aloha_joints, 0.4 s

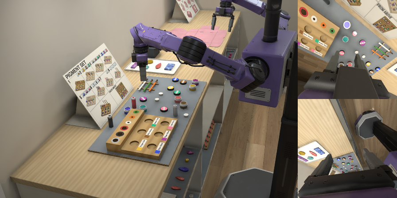R joints 138 89 69 105 70 134 69, 401 -393 236, 2 39 -92, -100 6 0, 94. L joints 136 39 46 84 -24 -102 93, 556 271 198, 1 0 -100, 54 -84 1, 49. Torso joints 669. Base. Camera -207 1497 885, 45 -75 -49, -87 -49 -6
[2.370, 0.684, 0.805, 1.458, -0.414, -1.772, 1.628, 0.52, 2.402, 1.553, 1.202, 1.828, 1.229, 2.337, 1.206, 1.00, 0.669, 0.000, 0.000, 0.000]

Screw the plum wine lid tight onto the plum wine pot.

[2.146, 0.419, 0.743, 1.271, -0.438, -1.498, 1.992, 0.52, 2.403, 1.552, 1.203, 1.828, 1.230, 2.337, 1.206, 1.00, 0.669, 0.000, 0.000, 0.001]
